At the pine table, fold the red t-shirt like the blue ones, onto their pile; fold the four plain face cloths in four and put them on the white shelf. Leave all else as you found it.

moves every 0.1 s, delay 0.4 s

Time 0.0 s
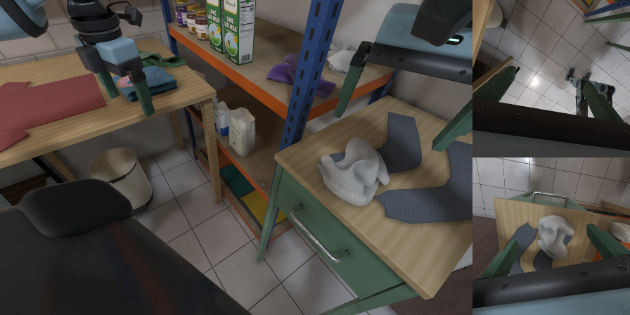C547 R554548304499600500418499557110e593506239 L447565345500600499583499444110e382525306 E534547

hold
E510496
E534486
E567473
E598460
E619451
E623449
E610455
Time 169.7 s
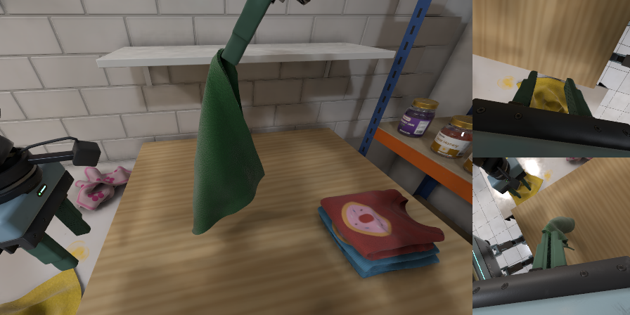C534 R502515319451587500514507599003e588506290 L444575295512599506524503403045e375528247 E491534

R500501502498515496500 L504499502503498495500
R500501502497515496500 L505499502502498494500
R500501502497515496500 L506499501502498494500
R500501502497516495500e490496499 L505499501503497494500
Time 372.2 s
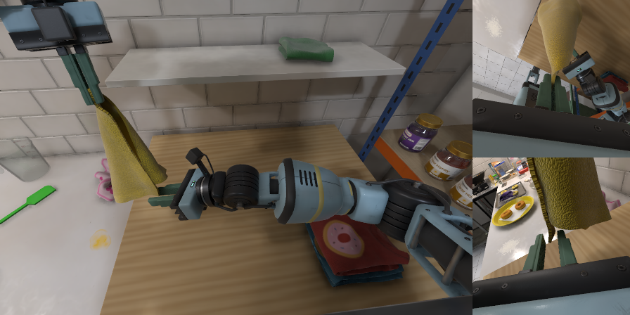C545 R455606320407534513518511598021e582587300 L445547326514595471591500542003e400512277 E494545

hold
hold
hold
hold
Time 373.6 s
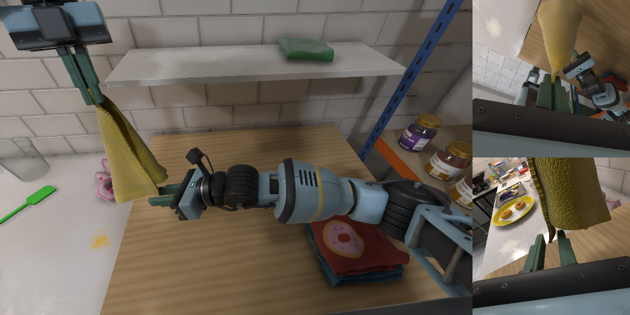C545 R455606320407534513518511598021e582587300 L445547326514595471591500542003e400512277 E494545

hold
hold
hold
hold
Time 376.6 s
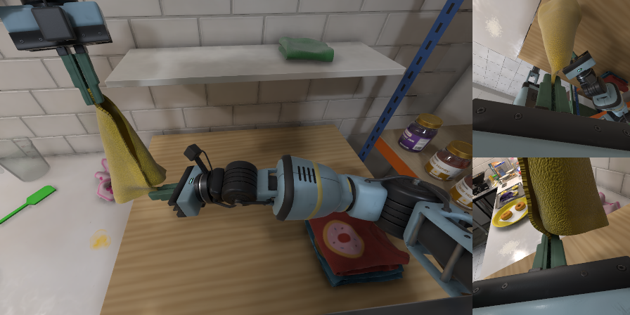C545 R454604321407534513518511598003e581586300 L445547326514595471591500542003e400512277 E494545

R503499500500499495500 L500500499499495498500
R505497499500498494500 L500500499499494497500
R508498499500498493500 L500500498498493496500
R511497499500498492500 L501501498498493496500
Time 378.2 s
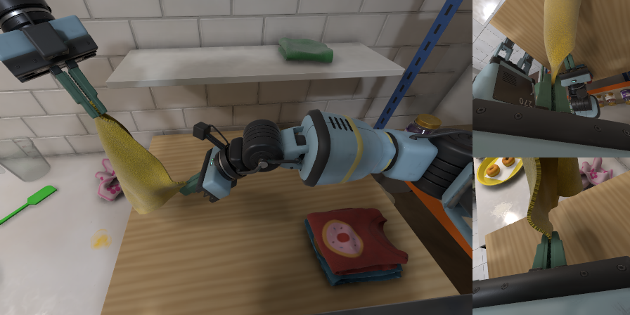C545 R475599321426567505511504599003e591564306 L447551322544586473566490575003e388518271 E494545

R527485500500497488500 L503511494497487494500e485506486
R525484500500497488500 L503511494497488494500
R523484500501496488500 L503510494497488494500
R520484500501497488500 L503512495497488494500
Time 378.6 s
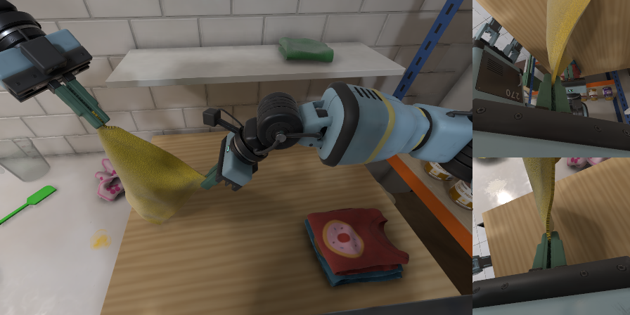C545 R488593320439579503506501600003e596553305 L448554320556580478550489586003e381521266 E494545

R518485500501497488500 L503512495497488494500
R516486500501497488500 L503512495497488494500
R514487500501497489500 L503512495497489494500
R512489499500497489500 L503512495498489494500
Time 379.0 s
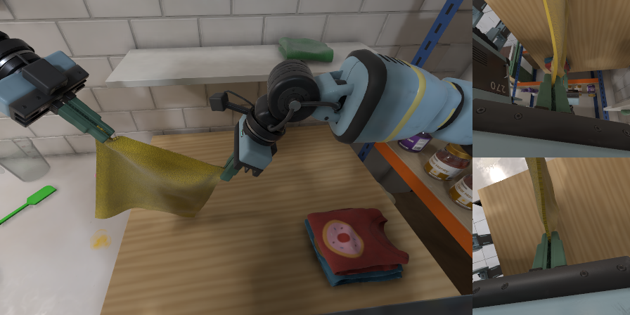C545 R498586320454589501501500600003e599545304 L450559317566574486532490594003e375525260 E494545

R510491499500497489500 L503512495498489495500
R509492499501497490500 L502511496497490495500
R508493499501497490500 L502510496497490495500
R508495500501497491500 L502509496498490496500
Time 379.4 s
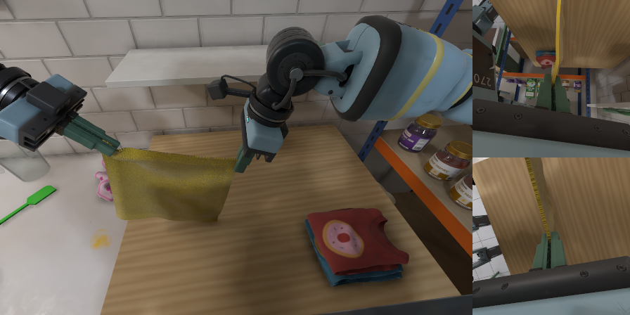C545 R505580320470595500497499600003e597537304 L451564315574567494515492599003e370530254 E494545

R507496500501497491500 L501508497498491496500
R506497500500498492500 L501507497498492496500
R506497500500498492500 L500506498498493497500
R505499500501498493500 L499504499498493497500
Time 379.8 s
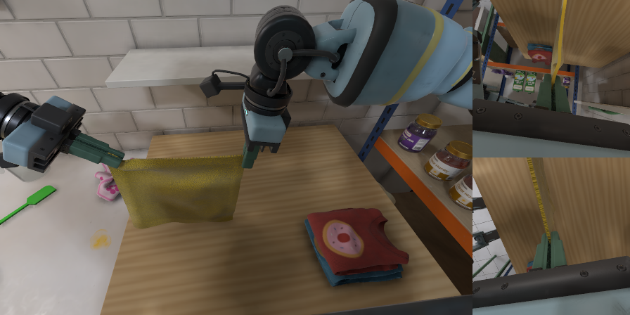C545 R509577320485599500492499600003e593531305 L453569313579561504499495600003e366534248 E494545

R505499500501499494500 L499503499498494498500
L498501499499496499500
R502500501 L498500500500499500500
hold
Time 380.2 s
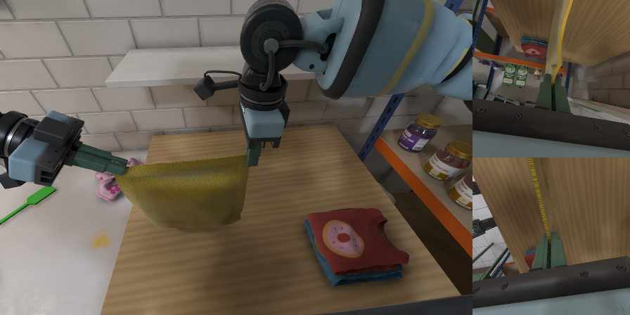C545 R511576319496600500489500599003e589528305 L454572312582557511487499599003e364537244 E494545

hold
hold
hold
hold
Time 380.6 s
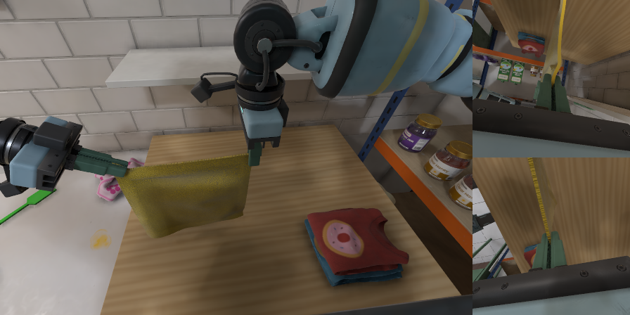C545 R512575319500600500488500599003e587527305 L454572312583555514483500599003e363538242 E494545

hold
hold
hold
hold
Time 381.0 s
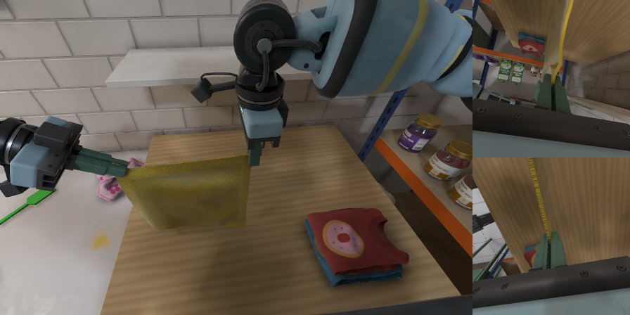C545 R512576319500600500488500599003e587527305 L454572312583555514483500599003e363538242 E494545

hold
hold
hold
hold
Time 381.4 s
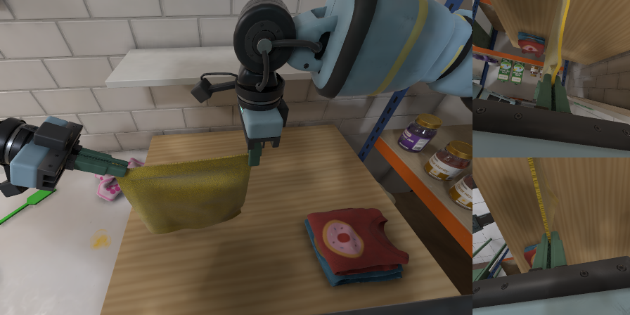C545 R512576319500600500488500599003e587527305 L454572312583555514483500599003e363538242 E494545

hold
hold
hold
hold
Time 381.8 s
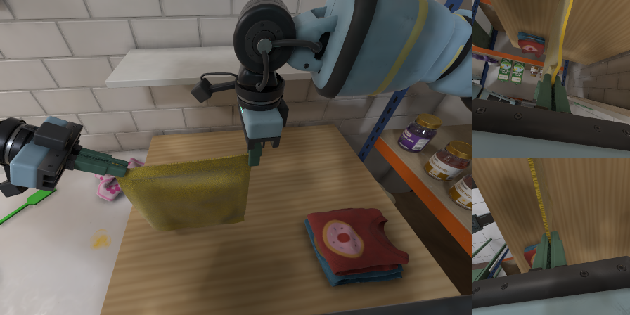C545 R512576319500600500488500599003e587527305 L454572312583555514483500599003e363538242 E494545

hold
hold
hold
hold
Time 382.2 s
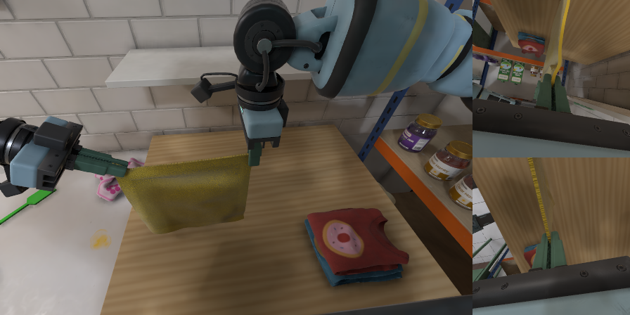C545 R512576319500600500488500599003e587527305 L454572312583555514483500599003e363538242 E494545

hold
hold
hold
hold
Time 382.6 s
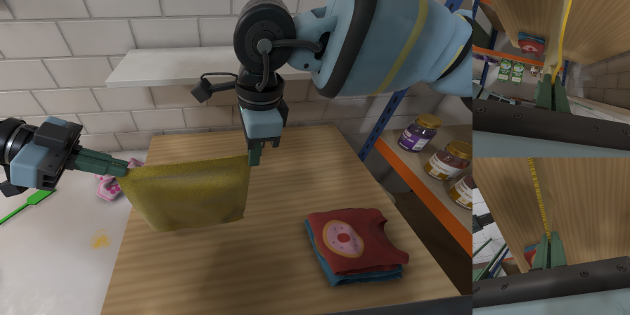C545 R512576319500600500488500599003e587527305 L454572312583555514483500599003e363538242 E494545

hold
hold
hold
hold
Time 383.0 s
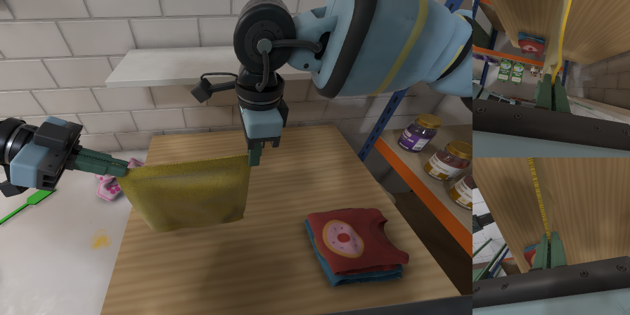C545 R512576319500600500488500599003e587527305 L454572312583555514483500599003e363538242 E494545

hold
hold
hold
hold
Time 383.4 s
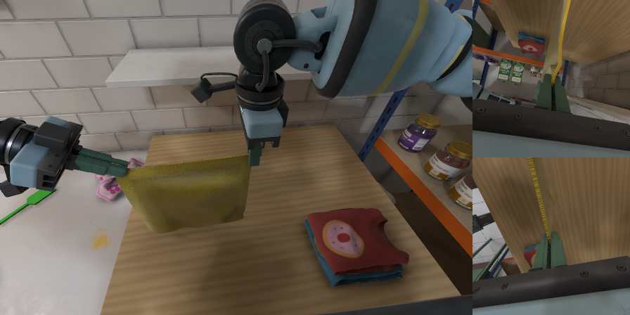C545 R512576319500600500488500599003e587527305 L454572312583555514483500599003e363538242 E494545

hold
hold
hold
hold
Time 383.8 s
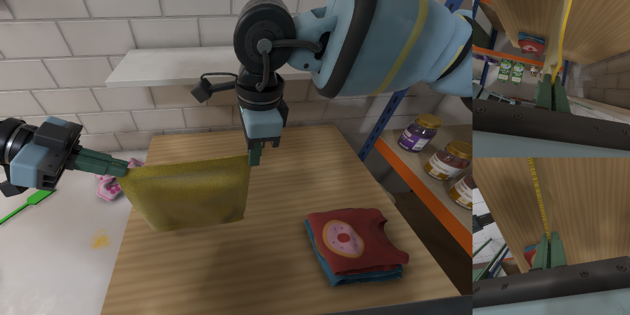C545 R512576319500600500488500599003e587527305 L454572312583555514483500599003e363538242 E494545

hold
R502505494 L500505494
R502510487e504500499 L501510487
R502513486 L501512486
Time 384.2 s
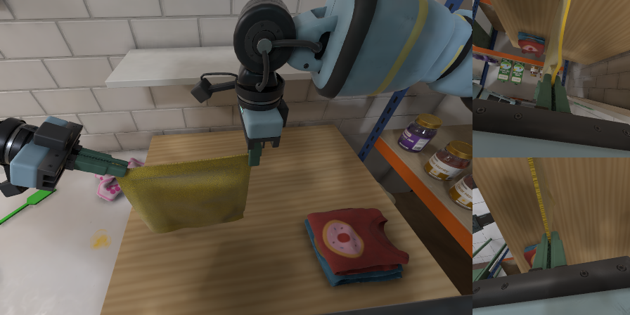C545 R512576319500600500488500599003e587527305 L454572312583555514483500599003e363538242 E494545

R501512489 L501512489e498500494
R501513493 L501513494
R500513498 L500512498
R499513505 L498512504
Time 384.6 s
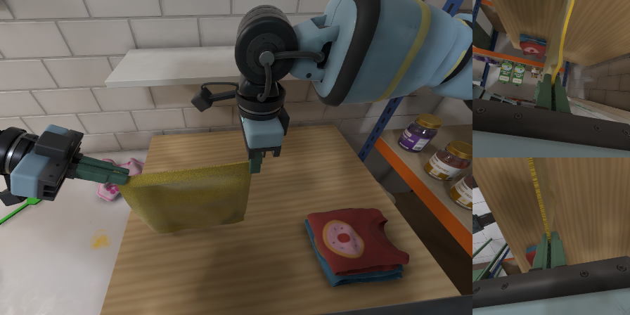C545 R512578316500600500488500599003e588527305 L454575308582555514483500598003e362539240 E494545

R499513511 L497513511
R498513517 L497513518
R498513522 L497513522
R497514523500499500500 L496514522
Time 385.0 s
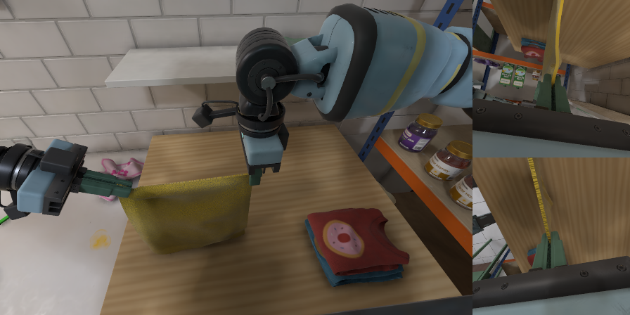C545 R512583314500600500488500599003e589529305 L455580306582555514483500599003e362540238 E494545

R497515521 L496515521
R498516520 L497515520
R498516519 L497516519
R498516519 L497516518
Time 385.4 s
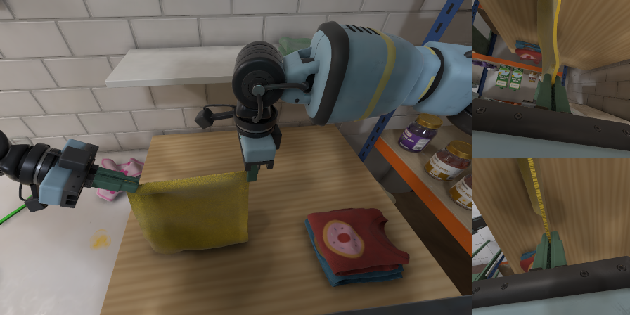C545 R511589321500600500488500599003e587533306 L454586314582555514483500599003e364541244 E494545

R498516519 L497516518500500501500
R498515518 L497515518
R498515518 L497514518
R498514518 L497514517e506514511
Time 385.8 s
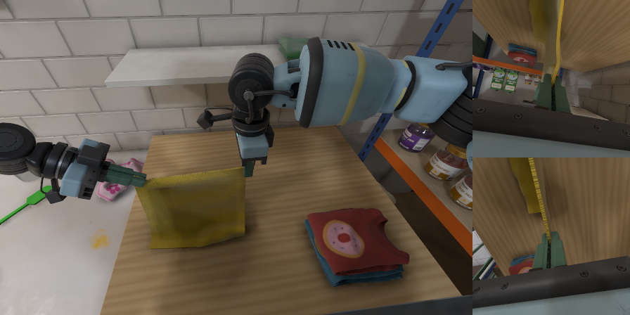C545 R510596330500600500488500599003e584537308 L453592322582555514483500599003e366543251 E494545

R498513517e492504502 L497514516e506517510
R498513515 L497513515e506513509
R498511515 L497510515
R499511514 L498510513
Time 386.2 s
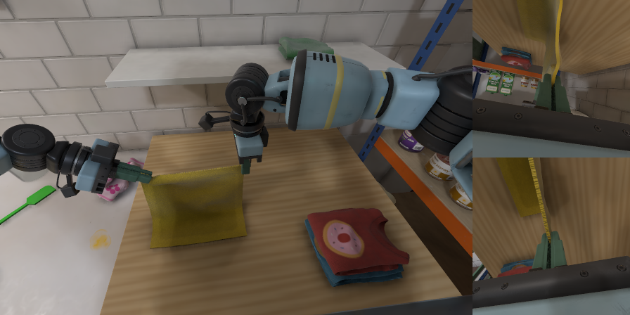C545 R509602337500600500488500599003e581541309 L452599330582555514483500599003e369547257 E494545

R499510513 L498511512e506512507
R498510513 L498510512e506513507
R499509512 L498509511
R500506507 L499505507
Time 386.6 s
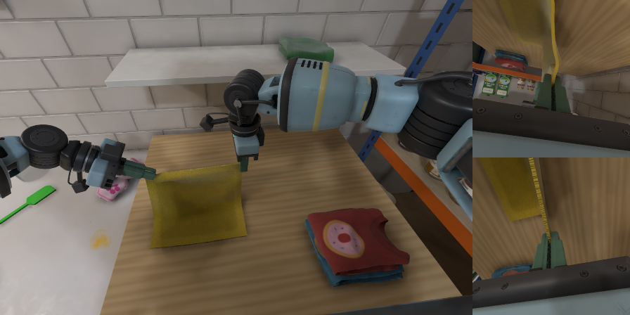C545 R508607343500600500488500599003e577543310 L451603336582555514483500599003e373553262 E494545

hold
R500500500
hold
hold
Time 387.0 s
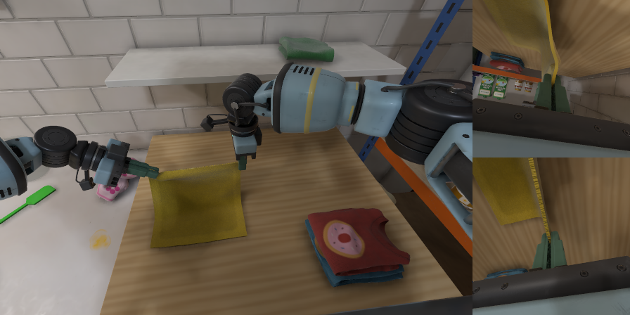C545 R508611348500600500488500599003e574546310 L451608341582555514483500599003e375557265 E494545

hold
hold
R501501494503500500500 L500501494
R501502488505500501500 L500502487501500500500
R501502485507500501500 L500503483502500501500
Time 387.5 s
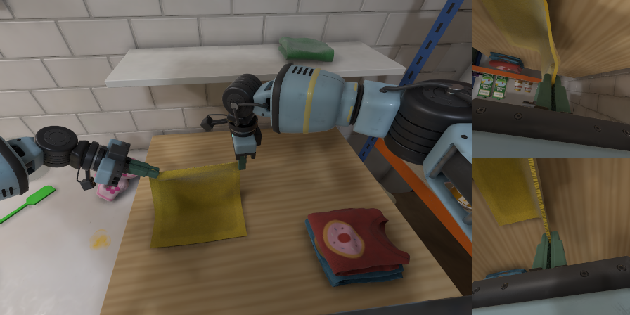C545 R508611349500600500488500599003e574546310 L451608341582555514483500599003e376557265 E494545

R502503485507500501500 L501503483502500501500
R501504485508500501500 L501504484502500500500
R502505485508500501500 L501505483502500500500
R502506484508500501500 L501506482502500500500
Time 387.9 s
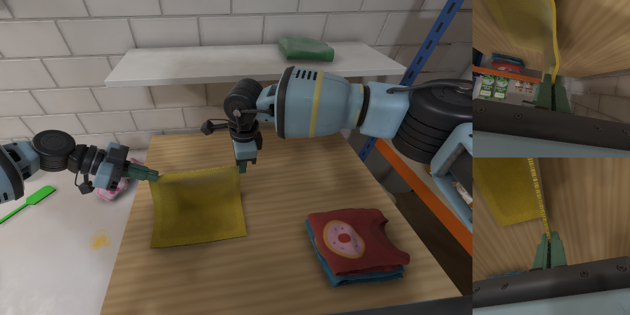C545 R508612345499600505488495599003e576546310 L451609338582555515483499599003e374557263 E494545

R502507483509500501500 L502508481502500500500
R502510482509500501500 L502511480502500501500
R503512482509500501500 L502512480502500501500
R503514482510500501500 L502514481502500500500
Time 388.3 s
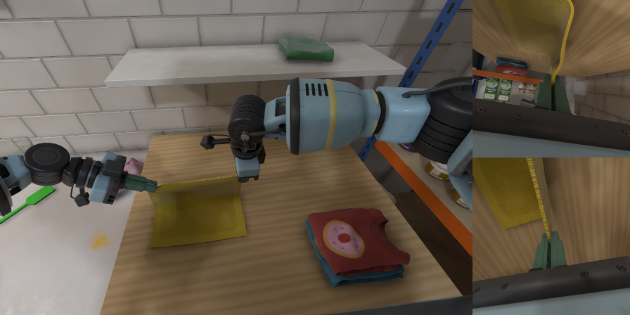C545 R508614339498598517488483598003e582545309 L452610330582555517483496598003e371558258 E494545

R503515483510500501500 L502516482502500500500
R502515485509500501500 L501517483503500500500e496502491
R502516486509500501500 L501517484503500501500e497502492
R502516486509500501500 L501517487503499501500
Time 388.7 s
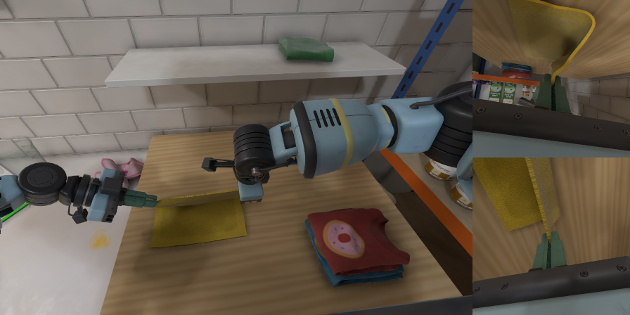C545 R509618331496595531489469594003e585546308 L453615322581555518483493598003e367559252 E494545

R502516487509500501500 L501518488503500500500
R501516489508500501500 L500518490503500500500
R501515492507500501500e493511501 L500517492503500501500
R502514494506500500500 L500516494503500501500
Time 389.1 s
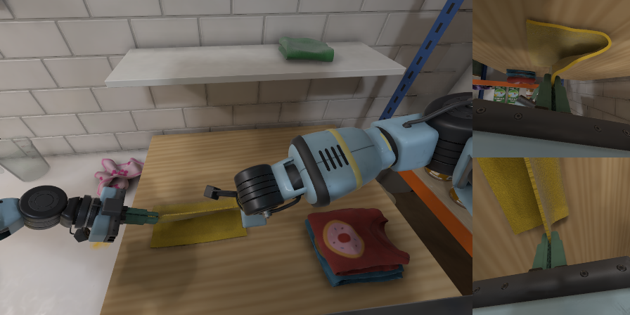C545 R510625324495590544489456589003e586550308 L453623315581555520483489598003e366561248 E494545

R501515494505500500500 L500516496503500501500
R501515494503500500500 L500515498503500501500
R501513496503500500500 L500514498503500500500
R501508498 L500509499
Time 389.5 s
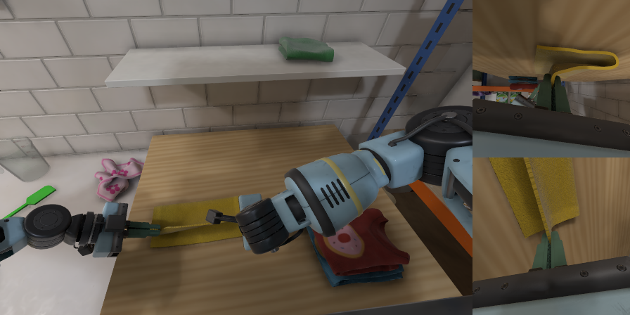C545 R510632320493584554490446584003e584556309 L454631311581554523483484597003e366565246 E494545

hold
hold
hold
R500499502500500500510 L499500499499500501510
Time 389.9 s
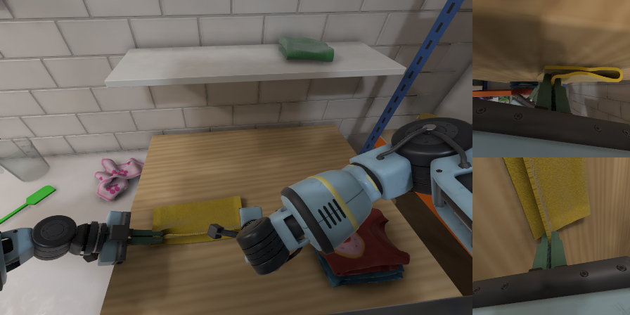C545 R511638318493581558490442581003e581561308 L454636310581553525483480597003e366569245 E494545

R500498503500500500513 L499497497500500501517
R499498504 L500495497500500501500
R499498503500500500507 L501495496500500500509
R499497503 L500496496500500500500
R500497502 L497497496
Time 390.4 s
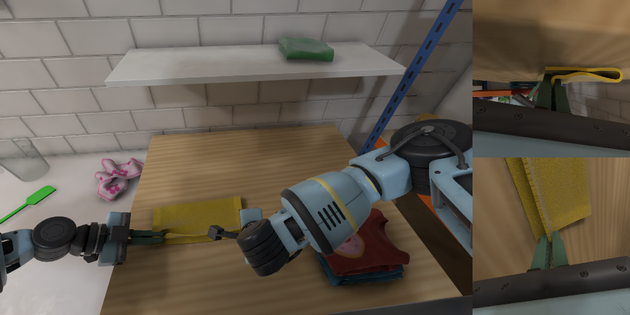C545 R511638318493581558490442581012e581562308 L454636310581553525483480597009e366569245 E494545

R501496495 L492494497
R502496488 L489491496
R502495484 L486487497
R502494485499501500503 L484486497
